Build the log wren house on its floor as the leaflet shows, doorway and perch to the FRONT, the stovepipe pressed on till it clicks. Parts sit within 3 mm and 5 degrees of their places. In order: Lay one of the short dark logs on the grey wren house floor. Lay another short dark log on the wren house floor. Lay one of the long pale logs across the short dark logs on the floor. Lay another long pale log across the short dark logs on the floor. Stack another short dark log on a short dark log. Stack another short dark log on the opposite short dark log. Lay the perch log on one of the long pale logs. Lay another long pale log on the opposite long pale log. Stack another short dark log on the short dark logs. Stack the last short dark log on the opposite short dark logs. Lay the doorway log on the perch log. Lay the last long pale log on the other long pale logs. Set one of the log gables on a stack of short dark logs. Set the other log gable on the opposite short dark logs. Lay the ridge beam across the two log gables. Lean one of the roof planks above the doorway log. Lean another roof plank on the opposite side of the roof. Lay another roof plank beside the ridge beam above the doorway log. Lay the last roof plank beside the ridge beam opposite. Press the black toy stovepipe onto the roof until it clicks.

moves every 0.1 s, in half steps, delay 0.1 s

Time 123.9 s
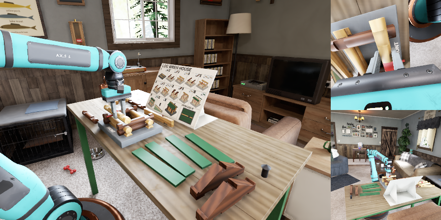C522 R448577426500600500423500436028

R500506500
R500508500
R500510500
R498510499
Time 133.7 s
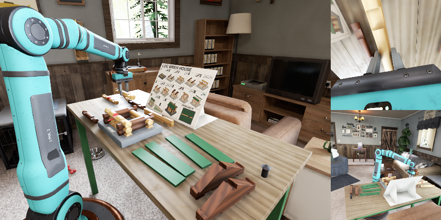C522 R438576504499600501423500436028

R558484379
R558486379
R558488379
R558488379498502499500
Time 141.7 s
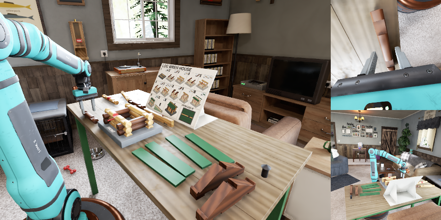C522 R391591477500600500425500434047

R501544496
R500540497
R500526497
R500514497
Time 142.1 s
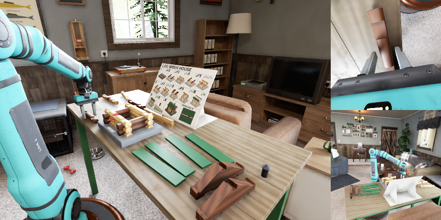C522 R392599477500600500425500433047

hold
hold
hold
R499496499500500500479
hold
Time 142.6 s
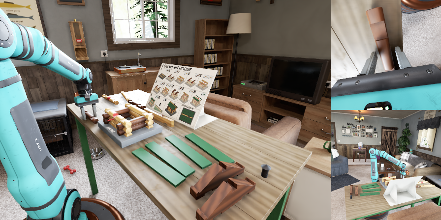C522 R392600477500600500425500433047

hold
hold
hold
R500498497500500500497
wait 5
R501498496
hold
hold
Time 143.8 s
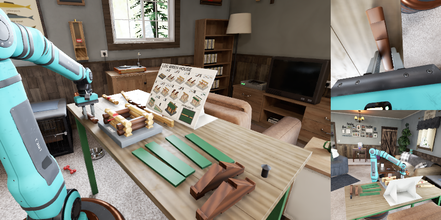C522 R392599477500600500425500433028

hold
R500480500
R503460497500502500500
R512436492501512501500
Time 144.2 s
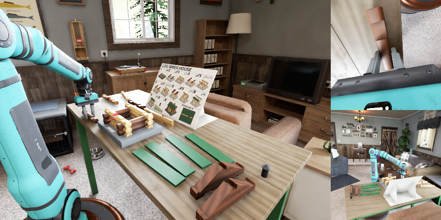C522 R392597477500600500425500434028

R523426486500524500500
R536428483500534500500
R542436482500538500500
R545448480500542500500
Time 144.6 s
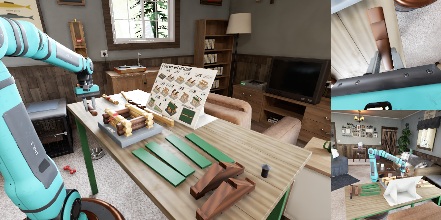C522 R397585474499600500415499448028

R546456479501542498500
R545464478501542498500
R544466478501542498500
R545470480498544499500
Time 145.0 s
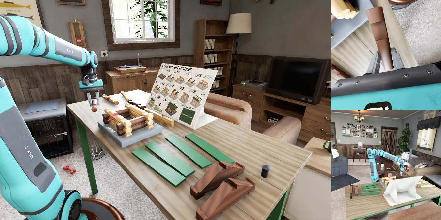C522 R405578471500600501405500469028

R545472480498544499500
R545476479500542500500
R545476480500542498500
R546478479500542498500
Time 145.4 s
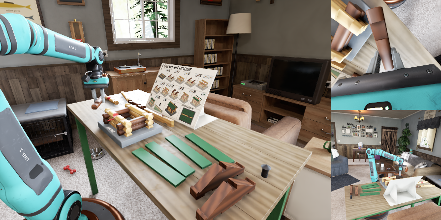C522 R414573467499600500400499500028

R546480480500542498500
R545482479500542500500
R544484480500542500500
R545486479500542498500
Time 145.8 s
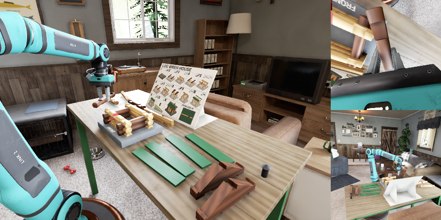C522 R423570464499600500404499527028

R544488479499542498500
R545490478499542498500
R545492479500542500500
R545494479500542500500
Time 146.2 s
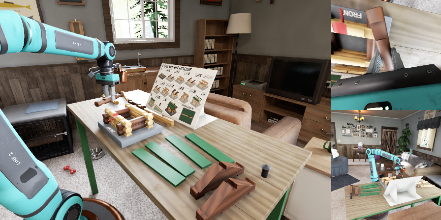C522 R431569460500600500414499551028

R544496481500542500500
R541502482499540498500
R536508484499534498500
R526514487499526499500
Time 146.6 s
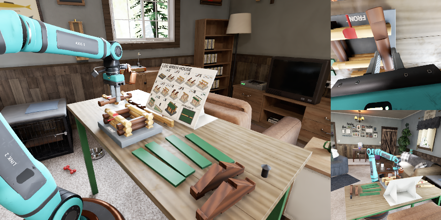C522 R439569457499600500430499571028

R518518490500518500500
R510520492
R504518495501504498500
hold
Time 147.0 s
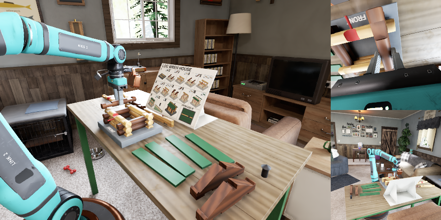C522 R441573456499600500436499577028

hold
R498498499
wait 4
R497498500
hold
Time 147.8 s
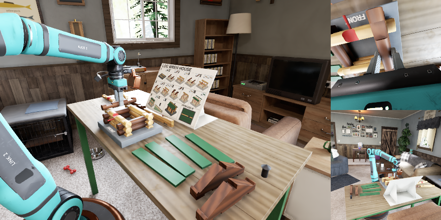C522 R441573456500600501436500577028

hold
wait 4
R500500500
R501502498
R501506498
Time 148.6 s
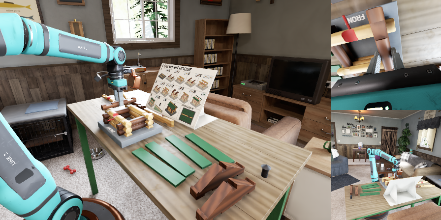C522 R441574456500600501436500577028

R500508497
R498510499
R498512499
R500512500
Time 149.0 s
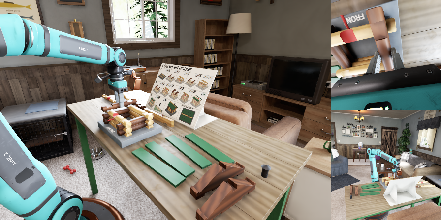C522 R441576456500600500436500577028

R500512500
R498510499
R498510499
R498508499
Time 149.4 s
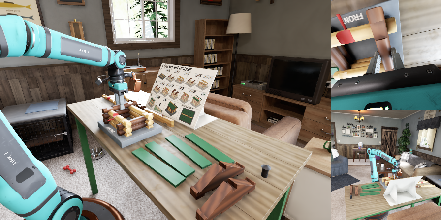C522 R441578456500600501436500577028

hold
R498498499
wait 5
R498498499500500500515
hold
hold
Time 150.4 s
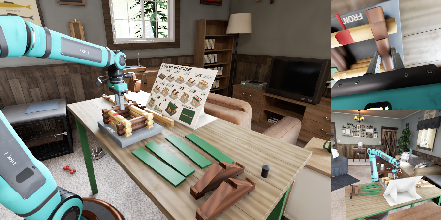C522 R441578456500600501436500577028

hold
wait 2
R500480497
R500462500500498500500
R501446514500490500500
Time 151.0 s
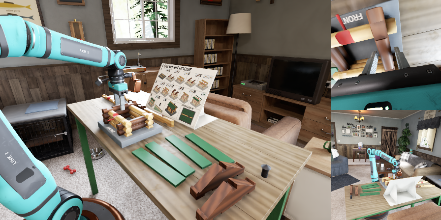C522 R441577456500600500436500577043

R503446531500480500500
R505460549500468500500
R506476558500462500504
R506490561500458500500
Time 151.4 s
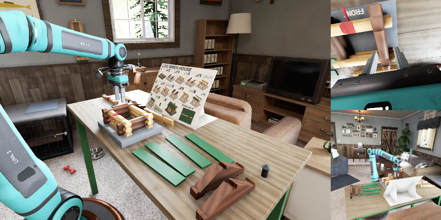C522 R442569463500600500426500567044

R506498563500458500500
R506504562500456500500
R507506562500458500500
R507510562500458500500
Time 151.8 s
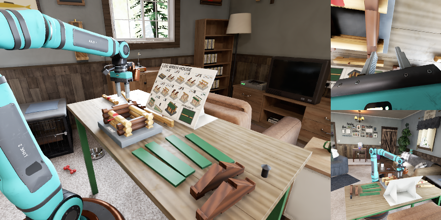C522 R444569474500600500411500545047

R507510563500458500500
R506514562500458500500
R508514560502458499500
R508516560502458500500
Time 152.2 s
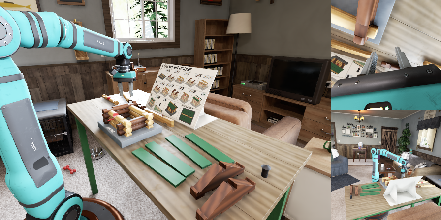C522 R445571486500600499402500519047

R508516562502458500500
R506516564500458502500
R506518564500456502500
R508520562500456500500
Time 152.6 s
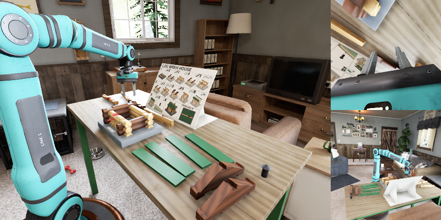C522 R446574498500600500400500493047

R507522561502458500500
R507524560502458500500
R507526562502458500500
R507528561500458500500
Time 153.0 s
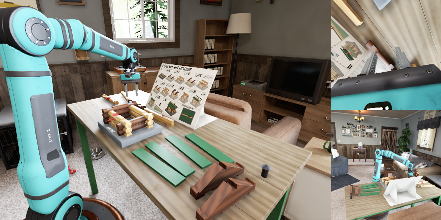C522 R448579509500600500406500466047

R508530561500458500500
R506532556500462500500
R505532549502466501500
R504534534503476499500
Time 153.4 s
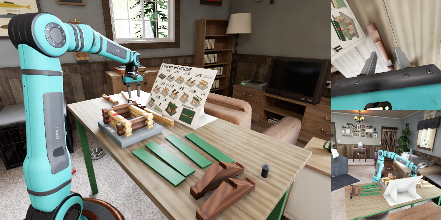C522 R449585520500600499418499443047

R505530521503484500500
R503522510
R500510503500496500500
hold
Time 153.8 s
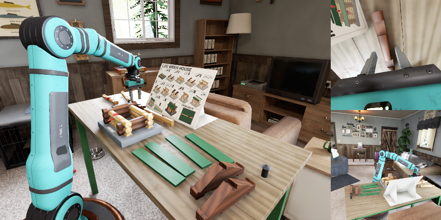C522 R450591525500600500424500435047

R500498497
hold
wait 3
R501496496
hold
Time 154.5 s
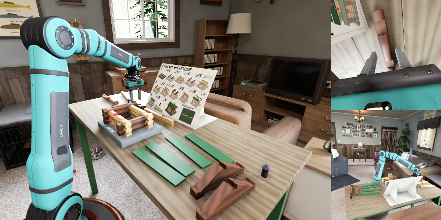C522 R450591525500600500424500435047

hold
hold
R500514497
R498532496
R498544496
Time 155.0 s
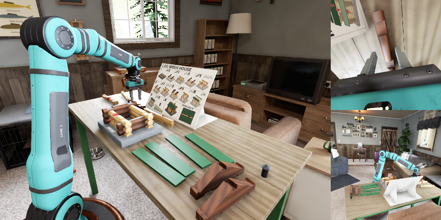C522 R450591524500600500424500435047

R500540497
R500526497
R500512497
R500502497
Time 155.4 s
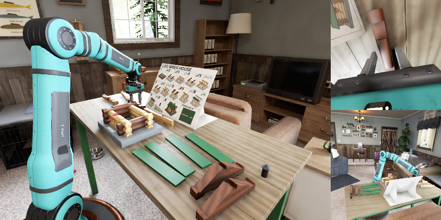C522 R450599524500600500424500435047

hold
R500498497500500500479
hold
hold
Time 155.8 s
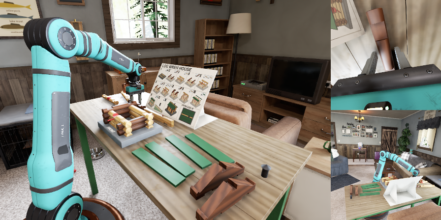C522 R450599524500600500424500435028

hold
hold
R501496498500500500497
hold
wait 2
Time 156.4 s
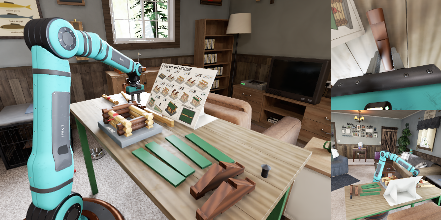C522 R450599524500600500424500435028

R500478497
R498458496
R500428487503504500500
R504408474500510500500
R507396451500522500500
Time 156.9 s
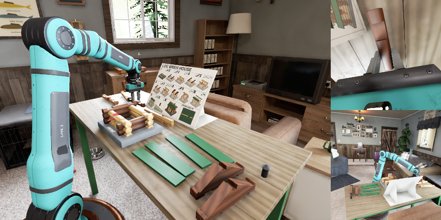C522 R450591523500600500423500436028

R510398431500532500500
R511414416500540500500
R514430408500542500500
R514448404500544500500
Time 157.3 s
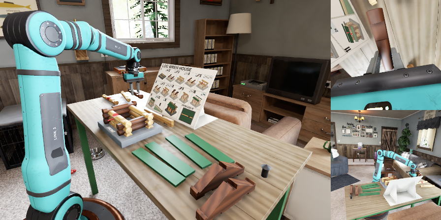C522 R452574511500600500412500453028

R515458402500544500500
R514466402500544500500
R515472404498544499500
R514478403498544500500
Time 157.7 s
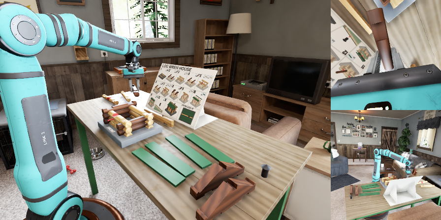C522 R454567494500600501402500479028

R515482403498544500500
R514486403500544500500
R514488402500544500500
R513492404500544500500
